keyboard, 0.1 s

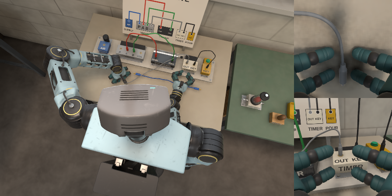R 230 1032 456, 37 0 93, 93 0 -37, 23, tips 19 -19 109, 19 20 109, -19 20 109, -19 -20 109. L -168 1143 459, 0 100 0, -85 1 -53, 21, tips 19 19 109, 19 -19 109, -19 -19 109, -19 19 109. Base. Camera 1136, 0 96 27, 100 0 0

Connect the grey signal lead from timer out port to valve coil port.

L> x6 thumb 0 -6 0 index 0 5 0 middle 0 5 0 ring 0 -5 0
